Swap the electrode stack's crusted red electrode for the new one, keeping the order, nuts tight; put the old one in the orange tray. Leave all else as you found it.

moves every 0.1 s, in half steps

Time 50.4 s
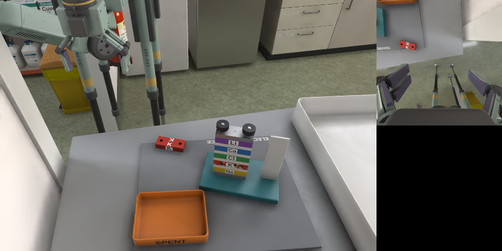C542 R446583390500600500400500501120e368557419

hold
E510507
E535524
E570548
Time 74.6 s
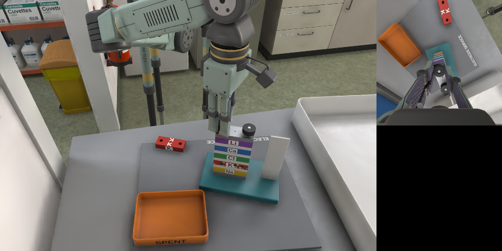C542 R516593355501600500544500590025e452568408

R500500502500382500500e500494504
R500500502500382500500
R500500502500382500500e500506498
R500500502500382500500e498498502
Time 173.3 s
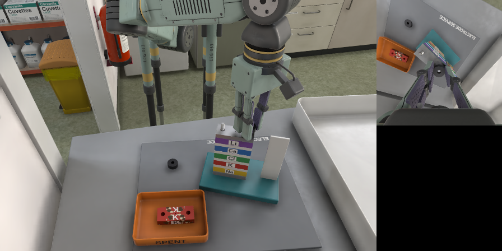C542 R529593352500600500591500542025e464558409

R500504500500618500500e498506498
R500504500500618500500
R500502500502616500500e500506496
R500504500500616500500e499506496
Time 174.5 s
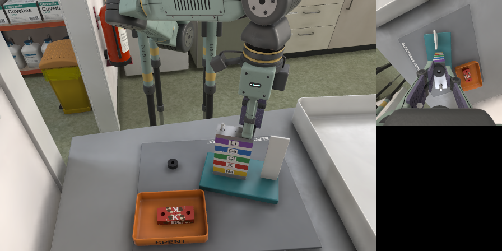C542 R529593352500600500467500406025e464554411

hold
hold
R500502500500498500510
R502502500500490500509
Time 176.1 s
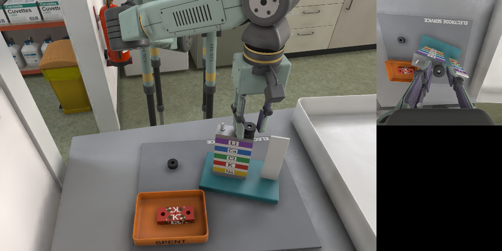C542 R529593352500600500598500522034e464566405

R500500500500384500500
R500502500500384500500
R500500500500384500500e500494502
R500500500500384500500
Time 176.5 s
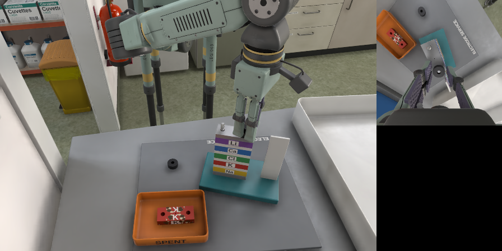C542 R529593352500600500559500581034e464569403

R500498500500384500500
R500500500500384500500e500502500
R500500500500382500500e498492504
R498498500500384500500
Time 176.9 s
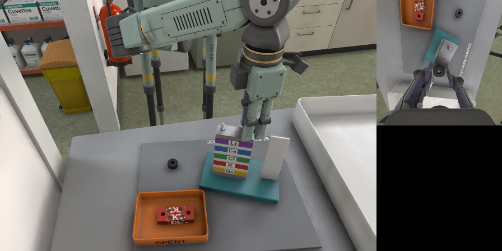C542 R529593352500600500471500596034e464568404

R498500500500382500500
R500502500500384500500e500498502
R500500500500382500500
R500498500498384500500
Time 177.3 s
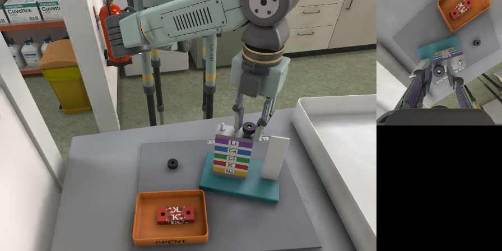C542 R529593352500600500410500543034e464568404

R500500498500384500500e500498500
R500500500500386500500e497488506
R500498500500382500500
R500500500500390500500
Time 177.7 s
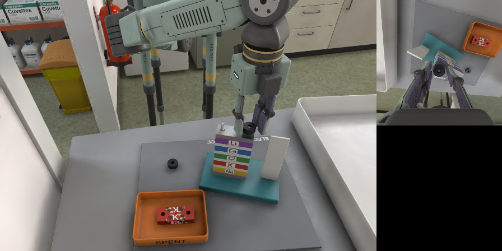C542 R529593352500600500407500462034e464568404

R500502498500430500500
R500500500500470500480
hold
R500500500500510500500
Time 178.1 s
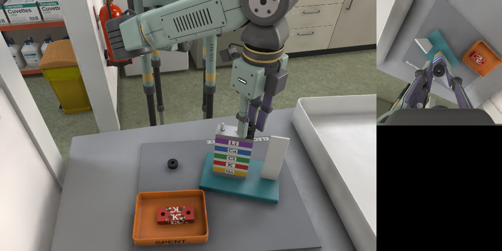C542 R529593352500600500424500435027e464570403

R500500500500550500500
R500500500500590500500
R500500500500612500500
R500500500500616500500
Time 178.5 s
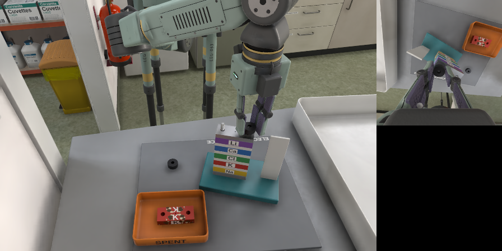C542 R529593352500600500402500483025e464568404

R500500500500618500500
R500500500500618500500
R500500500500618500500
R500500500500616500500
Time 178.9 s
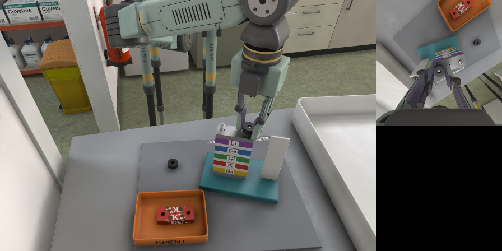C542 R529593352500600500421500562025e463564406

R500500500500618500500
R500500500500616500500
R500500500500618500500
R500500500500618500500e503488506
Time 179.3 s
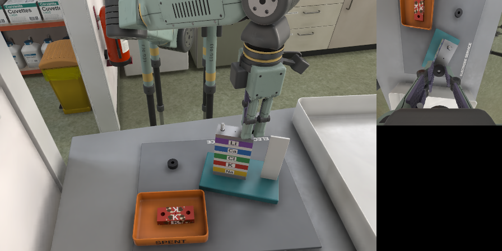C542 R529593352500600500482500598025e463559408

R500500500502618500500
R500500500500618500500e500500500
R500500500500620500500e498504498
R500500500502618500500
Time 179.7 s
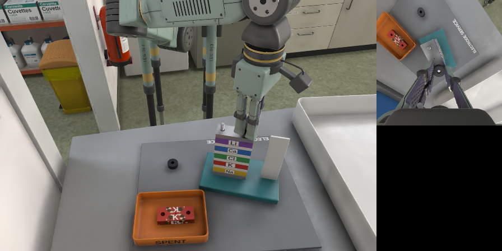C542 R529593352500600500569500573025e464559409

R500500500500620500500e500500500
R500500500500618500500
R500500500500616500500e500504498
R500500502500618500500e498504498
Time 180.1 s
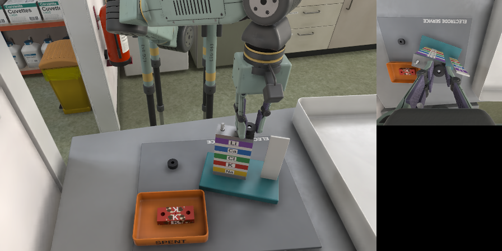C542 R529593352500600500600500497025e464558409

R500500502500618498500
R500500502500618500500e498502500
R500500502500620500500
R500500500500618498500e499508496
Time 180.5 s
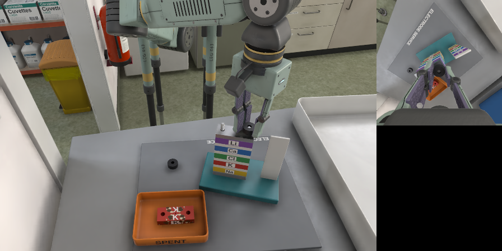C542 R529593352500600500572500430025e464558409

R500500502500616500500
R500500500500620500500e499494506
R500500502500618500500
R500500500500612500500
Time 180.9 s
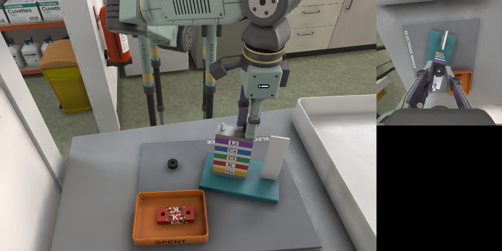C542 R529593352500600500498500400025e464557410

R500500500500574500500
hold
hold
hold
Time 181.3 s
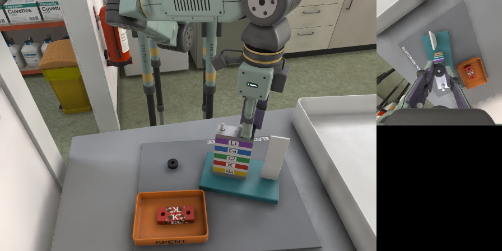C542 R529593352500600500457500410025e464555411

R500500500500500500510
R502500500500492500509
R502500500500452500500
R500500500500410500500
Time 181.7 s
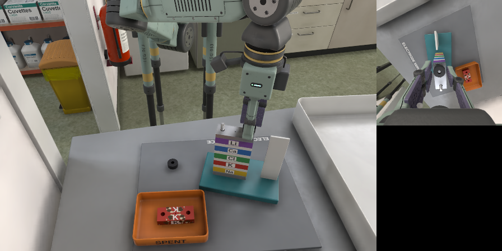C542 R529593352500600500477500403034e464555410

R498502500500388500500
R500500500500382500500
R500500500500380500500
R502500500500380500500
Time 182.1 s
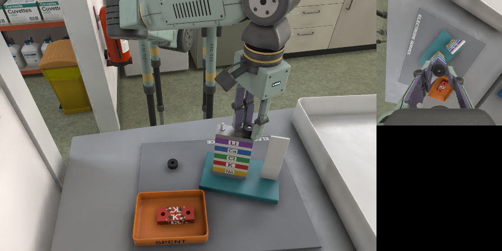C542 R529593352500600500557500418034e464560408

R500502500500382500500
R502500500500384500500
R500500500500382500500
R500500500500380500500
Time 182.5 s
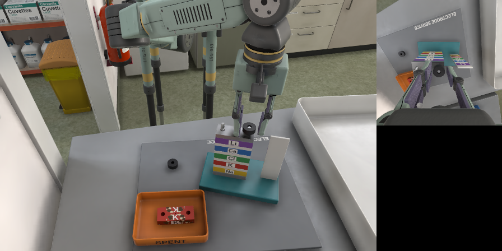C542 R529593352500600500599500486034e464564406

R500500500500384500500
R500500502500382500500
R500500500500384500500e503524488
R500502500500382500500e500508496
